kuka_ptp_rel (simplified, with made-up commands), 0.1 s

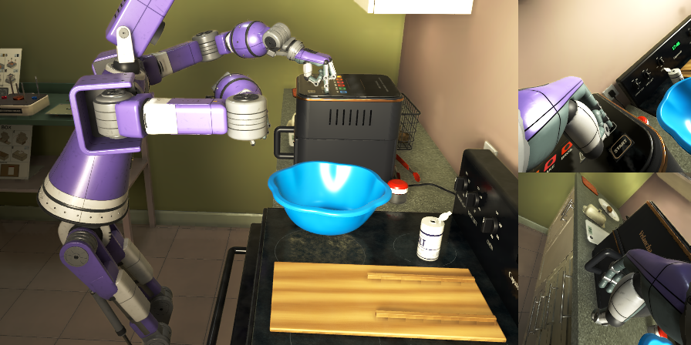R joints 110 23 -91 122 51 -71 56, 421 79 159, 19 -5 -98, 66 74 9, 37, tips 15 21 124, 24 72 125, 7 73 125, -10 40 66. L joints 121 40 -87 90 77 -44 25, 631 65 311, 32 -21 -93, -78 51 -38, 0, tips 21 -44 80, 17 -48 125, 6 -44 74, -10 -40 66. Torso joints 486. Base. Camera 207 -1348 693, 14 90 -41, 99 -15 0

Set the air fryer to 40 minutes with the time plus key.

R: PTP_REL {A1 0.04, A2 -0.06, A3 0.01, A4 0.11, A5 -0.03, A6 -0.13, A7 0.13}
R: GRIP(36.6)
L: PTP_REL {A1 0.80, A2 -0.15, A3 0.62, A4 -0.37, A5 0.95, A6 -1.04, A7 -0.55}
